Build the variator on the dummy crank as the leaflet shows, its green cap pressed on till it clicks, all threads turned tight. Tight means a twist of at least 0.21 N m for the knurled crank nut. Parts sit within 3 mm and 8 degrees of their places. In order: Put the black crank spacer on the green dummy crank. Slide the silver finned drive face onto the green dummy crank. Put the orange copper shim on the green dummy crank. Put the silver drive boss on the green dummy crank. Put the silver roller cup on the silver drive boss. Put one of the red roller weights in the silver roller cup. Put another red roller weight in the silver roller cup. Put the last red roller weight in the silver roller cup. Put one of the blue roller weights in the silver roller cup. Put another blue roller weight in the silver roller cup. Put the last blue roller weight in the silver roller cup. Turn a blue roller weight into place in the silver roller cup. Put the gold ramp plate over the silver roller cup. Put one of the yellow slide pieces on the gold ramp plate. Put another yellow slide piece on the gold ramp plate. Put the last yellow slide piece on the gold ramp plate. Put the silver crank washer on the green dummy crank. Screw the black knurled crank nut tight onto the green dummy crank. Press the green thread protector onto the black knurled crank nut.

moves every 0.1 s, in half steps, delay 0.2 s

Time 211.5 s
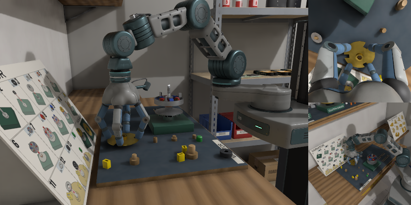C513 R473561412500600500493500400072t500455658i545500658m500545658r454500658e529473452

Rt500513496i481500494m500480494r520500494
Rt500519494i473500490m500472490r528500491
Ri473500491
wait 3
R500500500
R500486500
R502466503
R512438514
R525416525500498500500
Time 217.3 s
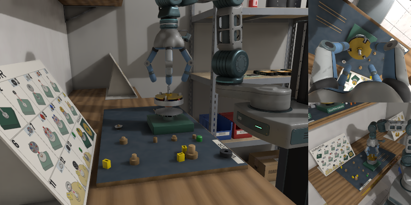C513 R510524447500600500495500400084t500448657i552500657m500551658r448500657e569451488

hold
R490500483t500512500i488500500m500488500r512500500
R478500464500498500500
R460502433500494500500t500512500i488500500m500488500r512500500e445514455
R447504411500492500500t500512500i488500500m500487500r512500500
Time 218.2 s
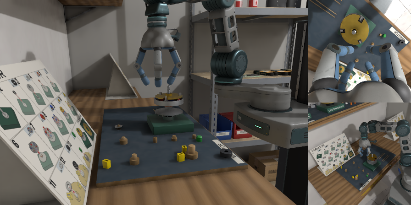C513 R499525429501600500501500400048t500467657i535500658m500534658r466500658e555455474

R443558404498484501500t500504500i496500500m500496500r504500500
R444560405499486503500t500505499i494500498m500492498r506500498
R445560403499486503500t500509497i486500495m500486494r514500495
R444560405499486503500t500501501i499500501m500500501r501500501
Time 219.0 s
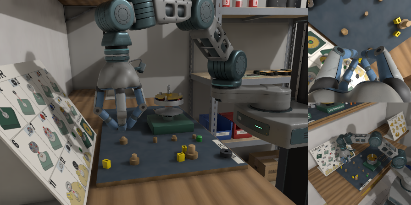C513 R476546390501600501520501402020t500479656i519500655m500518655r482500655e528476435

R483528475498498504500
R491518489
R496508498
hold
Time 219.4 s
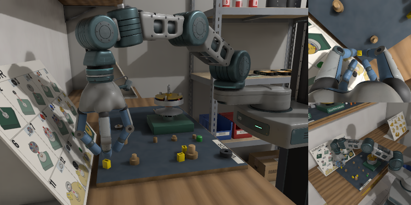C513 R468557376501600500525500403028t500477657i523500657m500523657r477500657e522487424

hold
hold
hold
R501514502500502500500
R501526502500504500500
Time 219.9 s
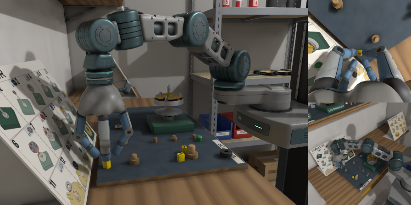C513 R468558376500600500525500403028t500477658i523500657m500524657r477500657e522487424

R500530500
R502524499
R502514499
hold
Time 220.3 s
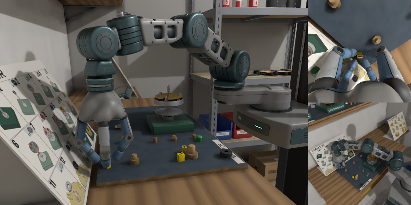C513 R468562376500600500523500403028t500477658i523500657m500524657r477500657e522488424

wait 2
Rt500505500i495500500m500495500r504500501
hold
Rt500505500i495500500m500495500r504500500
Rt500505500i495500500m500495500r506500500
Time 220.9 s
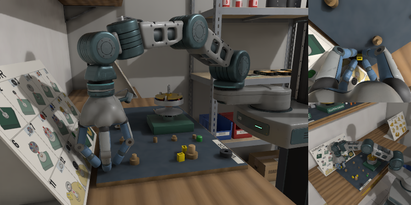C513 R468564376500600500524500403027t500478658i522500657m500523657r478500657e522489424

Rt500505500i495500500m500495500r506500500
Rt500501499i498500499m500498499r502500499
Rt500504497i494500496m500494496r506500496
Rm500493496
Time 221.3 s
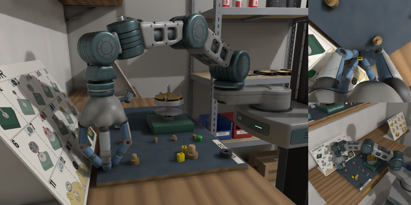C513 R468564376500600500524500403017t500483658i518500658m500518658r482500658e522489424

Ri494500497
hold
R500490500
R499472503
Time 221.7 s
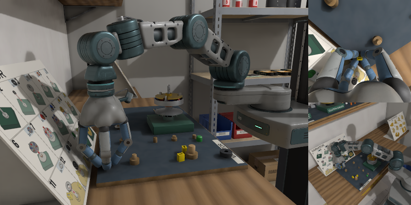C513 R468564376500600500524500403016t500483657i517500657m500518657r482500657e522489424

R509454520500502500500e508478523
R523442553500504500500
R535436581500506500500
R541436596500508500500
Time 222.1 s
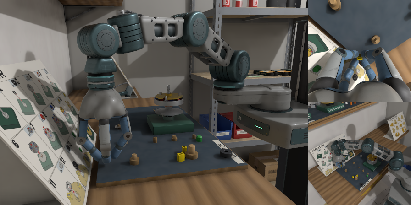C513 R468560377500600500523500403016t500483657i517500657m500518657r482500657e523486426

R545442599501510497500
R546442601501512497500
R544442602501512497500
R546440601502512499500
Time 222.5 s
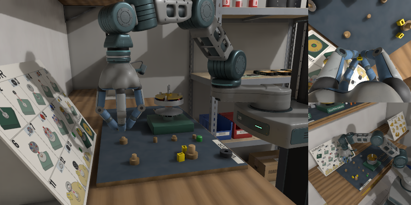C513 R477545396499600500517500401016t500483657i517500657m500518657r482500657e531471444

R545442603502512499500
R545446603501512497500
R547454607501512497500
R548466609501510497500
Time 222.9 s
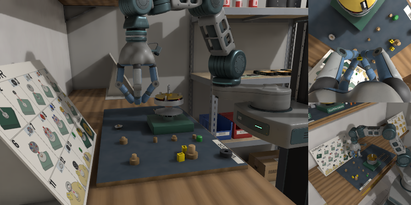C513 R486533418499600500508500400016t500483657i517500657m500518657r482500657e543460462

R549480610502510499500
R548494609502510499500
R540508590
R527524560501504497500
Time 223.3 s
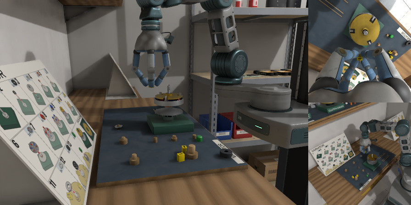C513 R496526441499600500500500400016t500483657i517500657m500518657r482500657e557453479

R513530532
R504524511
R501514502
hold
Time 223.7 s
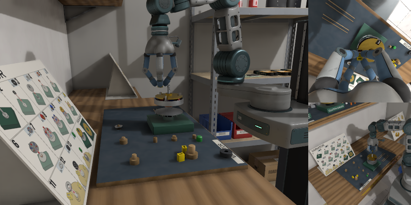C513 R503530455500600500496500400016t500483657i517500657m500518657r482500657e566452488

hold
hold
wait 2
R499504498498502501500
R499510498498504501500
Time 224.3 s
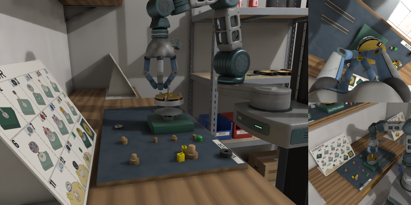C513 R503531455500600500496500400016t500483657i517500657m500518657r482500657e565452488

R499512498
R500512500
R502514499
R502514499
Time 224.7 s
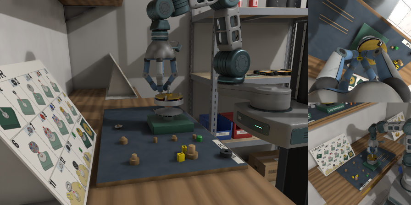C513 R502533455500600500495500400016t500483657i517500657m500518657r482500657e565452488

hold
R500504500
hold
hold
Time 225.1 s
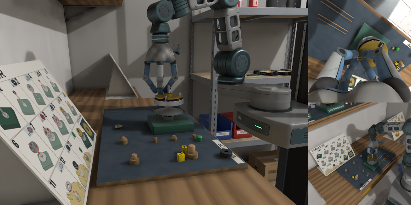C513 R503535454500600500495500400016t500483657i517500657m500518657r482500657e565452488

Rt500502499i496500498m500495498r504500498
Rt500501499i499500499m500498499r501500499
Rt500499500i501500500m500501500r499500500
Rt500498500i502500500m500502500r498500500
Rr499500500
hold
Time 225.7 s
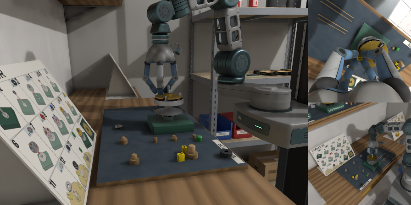C513 R503536455500600500495500400017t500483657i518500657m500518657r482500657e565452488

hold
hold
R500486500t500498500i501500500m500501500r499500500
R500472500
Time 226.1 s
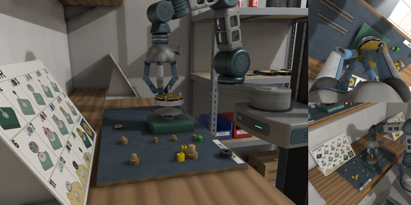C513 R503536454500600500495500400020t500481657i519500657m500520657r480500657e565452488

R500456500i501500500
R500448500
R499456498i501500500
R502472499502500499500
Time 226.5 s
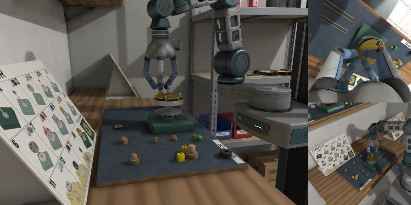C513 R503530455500600500495499400023t500479657i520500657m500521657r480500657e566452488

R500488500
R500496500
R500500500
hold
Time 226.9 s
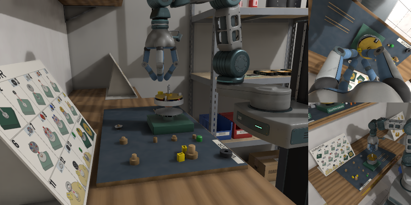C513 R503523454500600500495500400023t500479657i521500657m500521657r479500657e566451488

hold
Rt500497502i505500502m500504502r494500502
Rt500479506i523500506m500521506r477500506
Rt500454506i566500502m500547506r432500501
Rt500446502i587500487m500562500r410500485
Rt500450495i580500476m500555495r421500477
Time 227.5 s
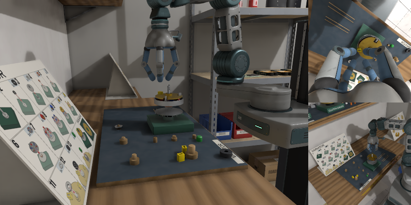C513 R503523454500600500495500400033t500474660i526500659m500525659r473500659e566451488

Rt500468493
Ri523500484m500516495
Rr491500493
hold
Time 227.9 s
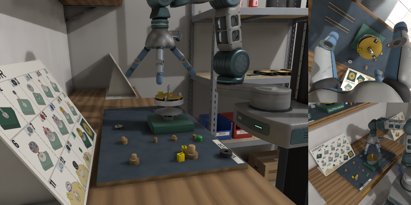C513 R503523454500600500495500400161t500410659i618500643m500590659r382500643e566451488

R501500493t500512500m500489500
R505500481500502500500i501500499m500488500
R511500462500510500500t500511500m500489500
R515500441500520500500t500511499m500490499
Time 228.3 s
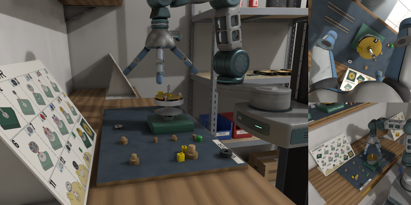C513 R503523453500600500494500400156t500413658i623500638m500588658r376500638e566451488

R517500421500530500500t500511500m500490500e483506475
R520502406500540500500t500512500m500489500
R524508404500548500500t500512500m500489500
R524516404498552501500t500512500m500489500
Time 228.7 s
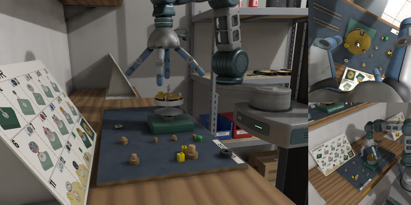C513 R506523442500600500481500402132t500426657i624500638m500576658r376500638e564452484

R520530410497554499500t500512500m500489500
R519542420497554499500t500512500m500489500
R518554426498554501500t500512500m500489500
R518564430500554500500t500512500m500488500
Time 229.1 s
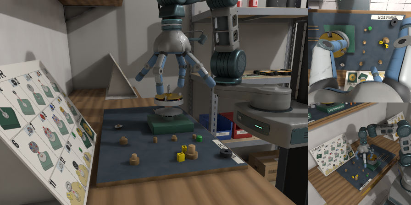C513 R511528420500600500442500419102t500442658i624500638m500562658r376500638e560453474

R516568436497552499500t500512500m500488500
R512570440497548499500t500512500m500488500
R512568445498540501500t500512500m500487500
R513564449498534501500t500512500m500487500
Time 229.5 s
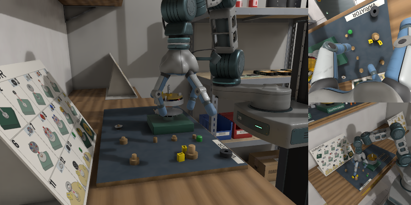C513 R514542405500600500415500447074t500457658i624500638m500549658r376500638e555455462

R510554457498526501500t500512500m500487500
R506542474500516500500t500506500m500487500
R503528485500508500500t500505500m500492500
R501516493t500504499i498500502m500494498r501500501
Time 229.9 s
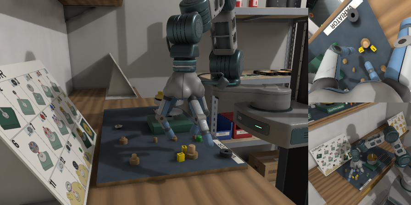C513 R517555395500600501405500468044t500472658i624500638m500534658r376500638e552459452

R501508497t500502500i500500501m500496500r500500499
Rt500503499i499500502m500494498r501500501
Rt500499500i501500499m500498500r499500499
Rm500499500
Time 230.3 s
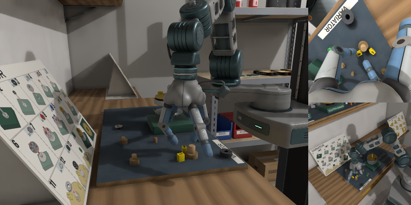C513 R517558393500600501404500471033t500475657i623500639m500527657r377500639e550461449

hold
hold
R501514502
R501526502
R500530500
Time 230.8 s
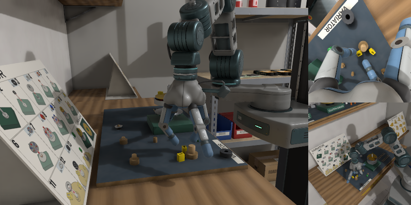C513 R517558393500600501405500470032t500475657i624500638m500525657r375500638e550461449

R500524500497500499500
R501514502
R499504503500500500500
R500500500
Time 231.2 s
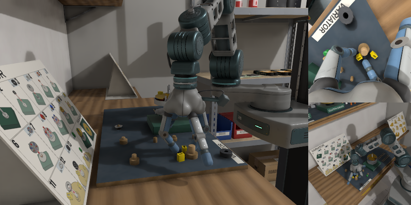C513 R517564393500600500405500470032t500474657i624500638m500525657r375500638e549462447

hold
Rt500504500m500496500
hold
Rt500504500m500495500
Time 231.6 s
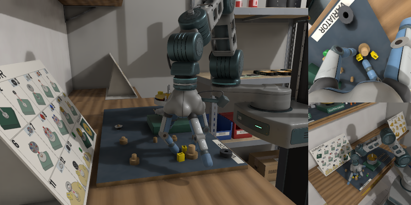C513 R517564394500600500405500470032t500475657i624500638m500525657r375500638e549462447

Rt500505500m500495500
Rm500495500
Rt500505500m500495500
Rt500505500m500495500
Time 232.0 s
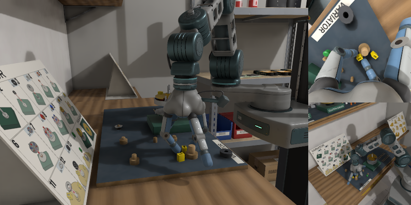C513 R517564394500600500405500470020t500480657i624500638m500519657r375500638e549462447

Rt500505500m500495500
Rt500505500m500495500
Rt500501500m500499500
Rt500503498i499500501m500495497r502500502
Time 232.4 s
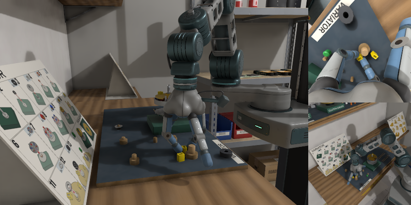C513 R517564394500600500405500470010t500485658i624500638m500515658r375500638e549462447

Ri495500504m500493496r505500505
Rt500505497i493500506m500492496r507500506
Rt500505498i493500506r507500506
R500498500i493500505
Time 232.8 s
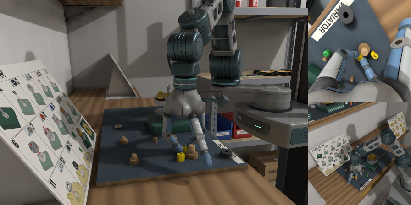C513 R517564394500600500405500470009t500486657i622500640m500514657r378500640e549462447

R500486500i493500505r505500504
R498474501500496500500
R492472507500476500500i494500504e504496516
R486476515500454500500e501498518
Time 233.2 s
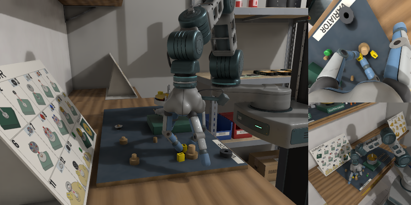C513 R517562394500600500405500470008t500487657i613500647m500514657r385500646e549462447

R479490524500448500500e497500520
R475504528500454500500i497500502e493502516
R477520524500472500500e489510509
R482528517e489508501
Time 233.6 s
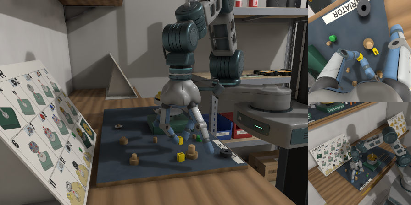C513 R514559397500600500418500442008t500487657i609500650m500514657r386500647e550461451

R492524509e492508498
R497516502e496506498
R501506502500500500500
hold
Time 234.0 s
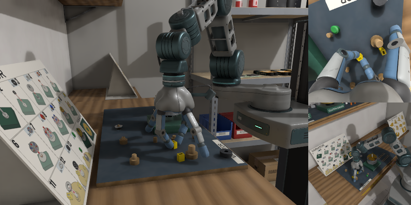C513 R511564400500600500423500436008t500487657i607500651m500514657r386500647e548463452

R500500500
hold
Rt500503499m500495498
Rt500501499m500498499
Rt500499500m500501500
Rt500497500m500503500
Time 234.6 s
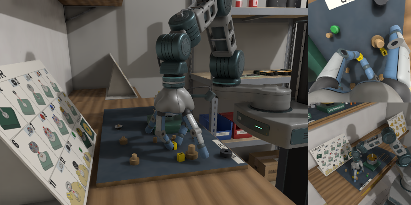C513 R511564401500600500423500436009t500486658i607500651m500514658r386500647e547463452

Rt500495500m500505500
Rt500488500i508500494m500511500r495500496
Rt500490500i513500491r493500494
Rt500494500i513500490m500507500r492500494
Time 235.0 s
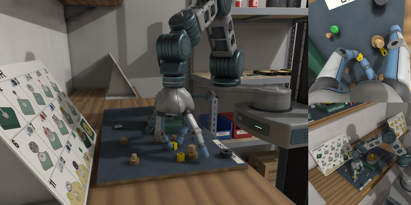C513 R511564401500600500423500436016t500482657i607500651m500517658r386500647e547463452

Ri510500492r494500495
Ri506500495r496500496
R500496500i504500497
R500482500
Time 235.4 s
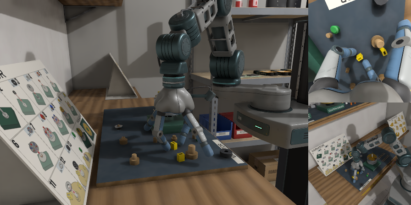C513 R511564401500600500423500436033t500474657i620500642m500526658r379500641e547463452

R500466496500494500500i501500499r499500499
R503462485500470500500
R506470474500444500500
R506482469501430502500
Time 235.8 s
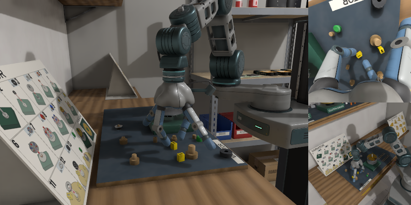C513 R511559400500600500426500432033t500474657i624500638m500526658r377500639e548462453

R506492469501426502500
R504498470500426500500
R504500470500426500500
R506500469500426500500
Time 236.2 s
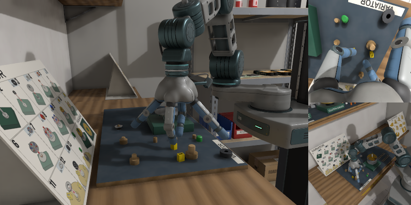C513 R512556394500600500463500407033t500474657i624500638m500526658r376500638e549462450

R507500468500428500500
R506502469500438500500
R505506472501450502500
R503510480501468502500
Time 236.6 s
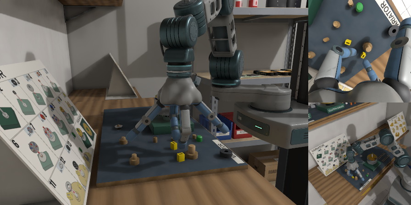C513 R513556387500600500522500403033t500474657i624500638m500526658r376500638e548463445

R503512489
R501508497500498500500
hold
hold
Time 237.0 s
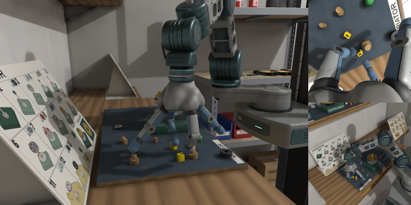C513 R514558383500600500541500409033t500474657i624500638m500526658r376500638e547465441

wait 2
R500512500t500501500m500499500
R500526500
R500530500
R500524500
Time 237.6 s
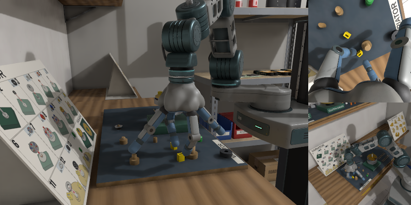C513 R514558383500600500541500409033t500474657i624500638m500526658r376500638e547465440

hold
R500504500
hold
hold
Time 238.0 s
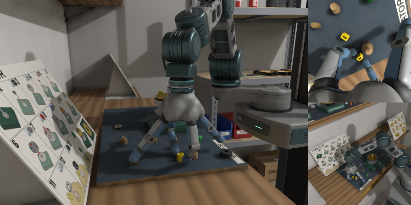C513 R514564383500600500541501409031t500475657i624500638m500525658r376500638e546467439

Rt500505500m500494500
hold
Rt500505500
Rt500505500m500494500
Rt500505500m500494500
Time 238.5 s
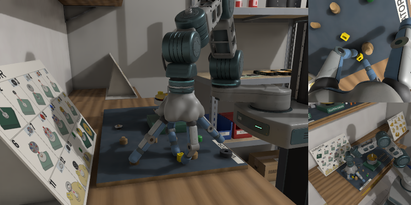C513 R514564383500600500541500409022t500479658i624500638m500521658r376500638e546467439

Rt500505500m500494500
Rt500505500m500494500
Rt500505500m500494500
Rt500502499m500497498
